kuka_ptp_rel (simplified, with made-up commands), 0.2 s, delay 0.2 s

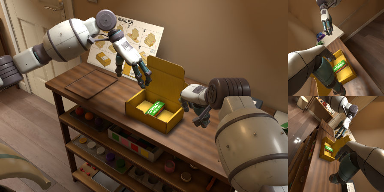R joints 86 64 -54 112 85 -54 -31, 727 -243 1034, 35 0 -94, 38 91 14, 64, tips 21 16 154, 30 100 155, 6 100 155. L joints 90 32 -47 84 88 -84 -50, 801 92 1014, 10 -1 -99, 0 100 -1, 114, tips 22 9 153, 30 -123 156, 6 -128 154. Torso joints 446. Base. Camera 56 -507 1624, 66 47 -59, 59 -81 1

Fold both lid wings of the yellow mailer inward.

R: PTP_REL {A1 0.77, A2 -3.08, A3 0.42, A4 -3.78, A5 4.47, A6 -2.91, A7 -9.52}
R: GRIP(70.3)
L: PTP_REL {A1 0.49, A2 -0.76, A3 0.68, A4 -2.13, A5 1.90, A6 -1.47, A7 -8.28}
L: GRIP(84.7)
L: SET_thumb({thumb_x 0.1, thumb_y -7.1, thumb_z 0.1})
L: SET_index({index_x -0.1, index_y 2.2, index_z 0.0})
L: SET_middle({middle_x 0.0, middle_y 6.9, middle_z 0.0})
